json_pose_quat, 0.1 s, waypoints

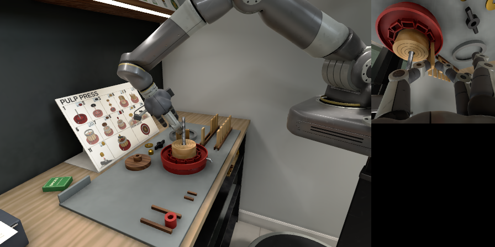R 497 324 133, -14 -51 -85, 94 -32 4, 9, tips 0 -18 175, 30 99 175, 0 14 178, -30 95 176. Base. Camera -89 778 429, 71 -61 -35, -65 -76 -2
{"arm": {"position": [0.497, 0.324, 0.133], "rotation": [0.176, 0.785, 0.554, -0.213], "gripper": 0.009, "thumb": [0.000, -0.018, 0.175], "index": [0.030, 0.099, 0.175], "middle": [0.000, 0.014, 0.178], "ring": [-0.030, 0.095, 0.176]}, "base": [0.000, 0.000, 0.000]}

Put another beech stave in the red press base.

{"arm": {"position": [0.498, 0.328, 0.146], "rotation": [0.176, 0.782, 0.560, -0.212], "gripper": 0.016, "thumb": [0.000, -0.023, 0.175], "index": [0.030, 0.106, 0.171], "middle": [0.000, 0.020, 0.178], "ring": [-0.030, 0.103, 0.172]}}
